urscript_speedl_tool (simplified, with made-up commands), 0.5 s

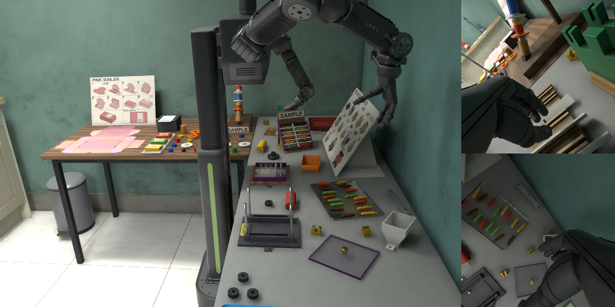R 380 339 1095, -71 71 -4, 71 71 4, 81, tips 13 -10 103, 18 89 104, 3 90 105, -11 90 102, -24 88 86. L 271 647 2046, -9 100 2, 97 9 -25, 12, tips 13 -27 104, 20 -52 106, 5 -51 105, -8 -34 55, -18 -33 50. Base. Camera 716, -2 37 93, 100 6 0

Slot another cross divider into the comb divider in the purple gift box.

right: speedl(in_tool([0.000, 0.000, 0.000, 0.00, 0.00, 0.00]), a=5)
right: rq_move(0)
right: set_thumb([0.000, 0.000, 0.000])
right: set_index([0.000, 0.000, 0.000])
right: set_middle([0.000, 0.000, 0.000])
right: set_ring([0.000, 0.000, 0.000])
right: set_little([0.000, 0.000, 0.000])
left: speedl(in_tool([-0.006, 0.002, 0.041, -0.04, 0.00, 0.02]), a=5)
left: rq_move(218)
left: set_thumb([0.000, 0.000, 0.000])
left: set_index([0.000, 0.000, 0.000])
left: set_middle([0.000, 0.000, 0.000])
left: set_ring([0.000, 0.000, 0.000])
left: set_little([0.000, 0.000, 0.000])
set_base([0.000, 0.000, 0.000])
